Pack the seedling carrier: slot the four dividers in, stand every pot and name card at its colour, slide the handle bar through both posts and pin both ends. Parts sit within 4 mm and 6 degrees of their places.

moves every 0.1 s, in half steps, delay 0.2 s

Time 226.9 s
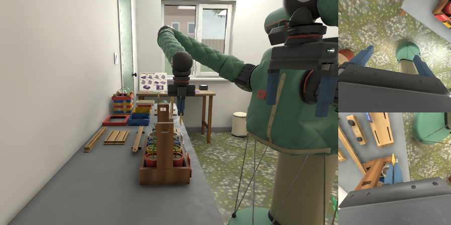C514 R511554456500600501600500506002e496458577 L565525356500600500469500595110e664508290

R512502394e481502380
R511506395e484508380
R509510397e487512383
R509518400
R509532419
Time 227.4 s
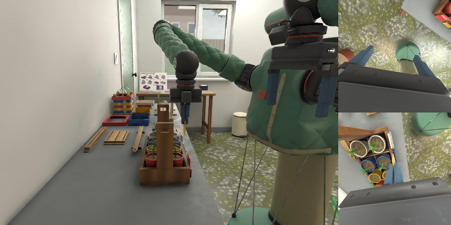C514 R513555431500600501600500506002e491456547 L565525356500600500469500595110e664508290

R508544441
R503546472
R500536492
R501518504
hold
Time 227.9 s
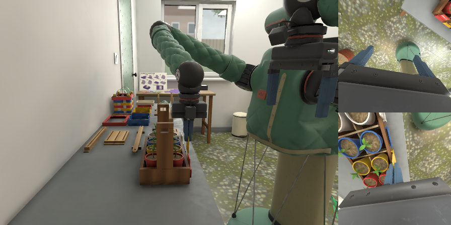C514 R514565411500600500600500506002e489462526 L565525356500600500469500595110e664508290

R503498503
hold
hold
hold
hold
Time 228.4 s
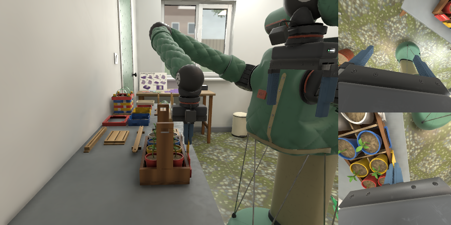C514 R515567411500600500600500506002e488463525 L565525356500600500469500595110e664508290

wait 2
R496496501
R493498501
R494498503
R497500503
hold
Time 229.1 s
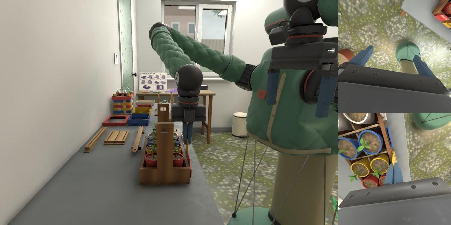C514 R514567411500600500600500506002e488463526 L565525356500600500469500595110e664508290

R501502501
R501502501
R501504501
hold
R501502504
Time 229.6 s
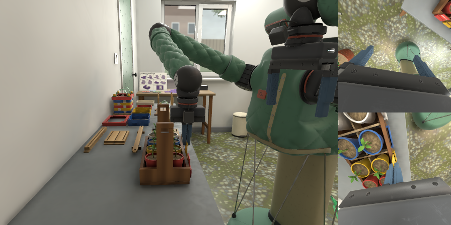C514 R513568411500600500600500506002e488464525 L565525356500600500469500595110e664508290

Re500504489
hold
hold
hold
R501510501
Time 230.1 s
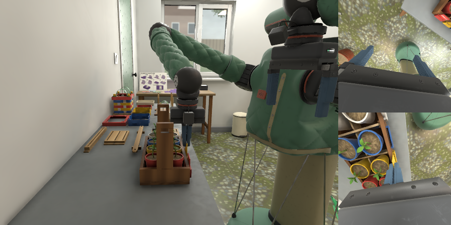C514 R513569412500600500600500506002e488463525 L565525356500600500469500595110e664508290

R501522501
R501524501
R501518501
R503510503
R501504504500502500510
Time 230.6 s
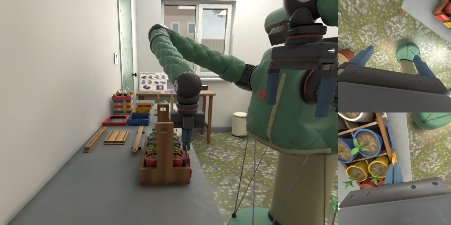C514 R513573411500600500600500506002e487465524 L565525356500600500469500595110e664508290

R500498503500502500507
hold
hold
hold
hold
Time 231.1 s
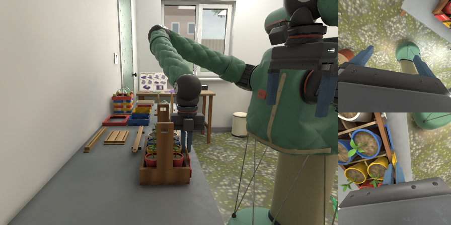C514 R513574411500600500600500505007e487466523 L565525356500600500469500595110e664508290

R503472503
R503448508
R507432535
R513436566500500500504e510468564
R517452593e510470583
R520472607e509482593
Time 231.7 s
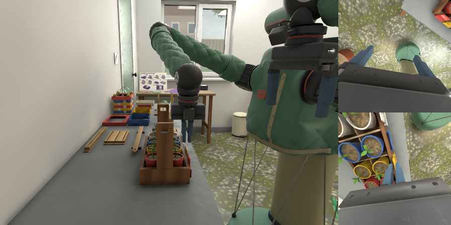C514 R514565416500600500600500505007e488462528 L565525356500600500469500595110e664508290

R519488614e506496599
R513492617e509502605
R505496620e510508612
R495496619500500500504e516514617
R481496619e520520622
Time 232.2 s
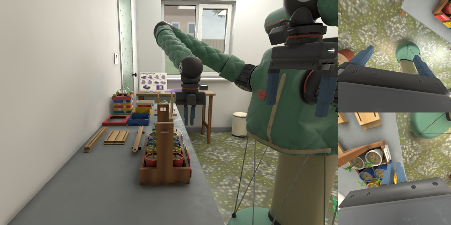C514 R518559443500600500600500505011e491457555 L565525356500600500469500595110e664508290

R469496613e525526620
R457496606e529532616
R445500604e532538610
R437504601e533542606
R435510597e533544597
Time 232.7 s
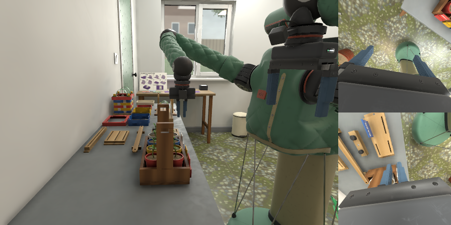C514 R510559472500600499600500505015e498461588 L565525356500600500469500595110e665508290

R444528585e526548576
R455544571e516548555
R471548544
R489538517
R500524503
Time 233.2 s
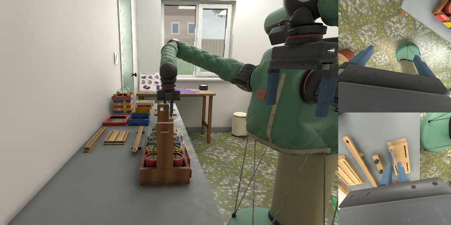C514 R496566494500600500600500505015e507473613 L565524356500600500469500595110e665508290

R501508501
hold
hold
R501498501
hold
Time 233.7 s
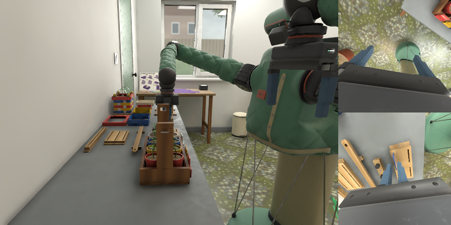C514 R495571494500600500600500505015e506476614 L565525356500600500469500595110e665508290

hold
hold
R503512503
R503526503e484528493
R501532501e480546497
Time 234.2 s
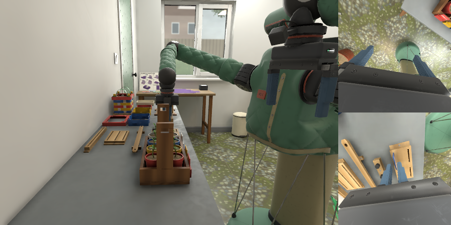C514 R495571494500600500600500505015e506476614 L565525356500600500469500595110e665508290

R500530503e483542497
R500518503
hold
hold
R503498503500500500485
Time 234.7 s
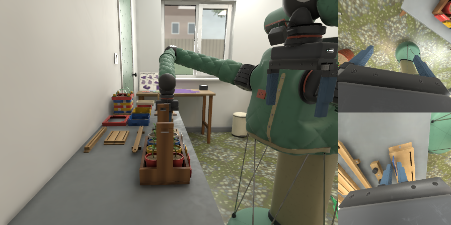C514 R495578494500600500600500505015e503483614 L565525356500600500469500595110e665508290

hold
hold
hold
hold
hold
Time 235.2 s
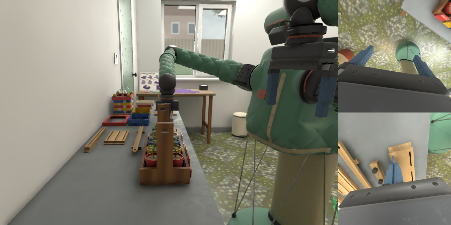C514 R495578494500600500600500505002e503483614 L565525356500600500469500595110e665508290

R501478501
R501454499
R504432490
R508422477e500462477
R514414455e490450456
R519416435e481444434
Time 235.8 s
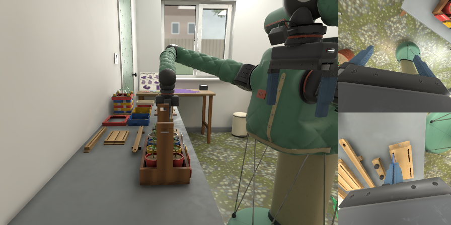C514 R496570493500600500600500505002e505480615 L565525356500600500469500595110e665508290

R524424419e474446418
R525432412e471448410
R526444408e470454403
R529456405e471458396
R531474398e468468384
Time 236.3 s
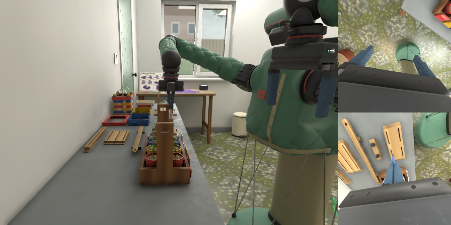C514 R500550476500600501600500505002e501466599 L565525356500600500469500595110e665508290

R531492395e468478379
R532512394e465490373
R529530399e468502376
R528544407e470512380
R526556414e471524384
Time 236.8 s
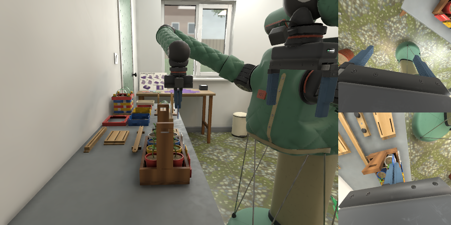C514 R508546449500600501600500505002e494457570 L565525356500600500469500595110e664508290

R519566435e474532407
R513570459e478538428
R506558483
R503540497
R501520501
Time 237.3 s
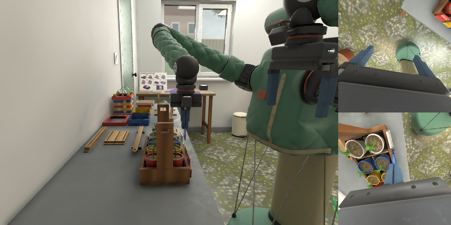C514 R513561429500600501600500505002e488461545 L565525356500600500469500595110e664508290

hold
hold
hold
hold
hold
